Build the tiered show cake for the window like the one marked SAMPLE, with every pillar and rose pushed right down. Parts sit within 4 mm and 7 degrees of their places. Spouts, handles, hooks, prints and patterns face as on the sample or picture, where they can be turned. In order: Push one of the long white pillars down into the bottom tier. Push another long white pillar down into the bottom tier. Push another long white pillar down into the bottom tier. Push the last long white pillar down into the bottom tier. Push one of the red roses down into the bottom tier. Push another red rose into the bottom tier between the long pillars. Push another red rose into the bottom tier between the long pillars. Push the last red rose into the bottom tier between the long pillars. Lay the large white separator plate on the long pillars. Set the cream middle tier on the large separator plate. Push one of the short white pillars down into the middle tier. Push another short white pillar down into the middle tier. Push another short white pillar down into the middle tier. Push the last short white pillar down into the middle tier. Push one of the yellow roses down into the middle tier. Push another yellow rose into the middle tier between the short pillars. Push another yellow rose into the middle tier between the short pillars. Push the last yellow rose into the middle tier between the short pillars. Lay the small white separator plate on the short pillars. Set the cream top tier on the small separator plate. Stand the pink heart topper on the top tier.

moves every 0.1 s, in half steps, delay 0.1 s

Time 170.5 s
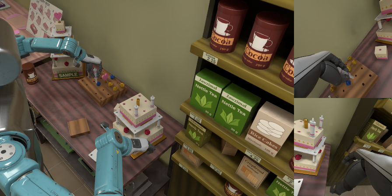C543 R497701394491596525595501530078t515500624i521593625m504593625e478648301 L443704515500600500412500452004t515464624i524445625m506445626e354670521

L577456436500522500500
L575456435500524500500t500485495
L575456435498524499500
L575456435498522499500t500484494i498508497
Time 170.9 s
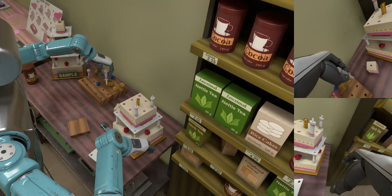C543 R497701394491596525595501530078t515500624i521593625m504593625e478648301 L460695502500600500405500468004t515464624i524445625m506445626e376674518

L575456435500522500500m499509496
L575456435501524498500
L575456435501524498500
L575456435500522500500
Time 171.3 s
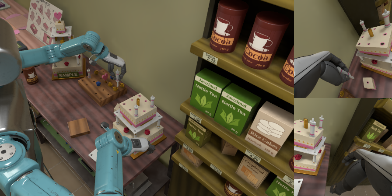C543 R497701394491596525595501530078t515500624i521593625m504593625e478648301 L474686490500600500402500482004t515464624i524445625m506445626e392672513

L575456435498522499500
L574458434498522499500
L572468438501522498500
L564482445501520498500
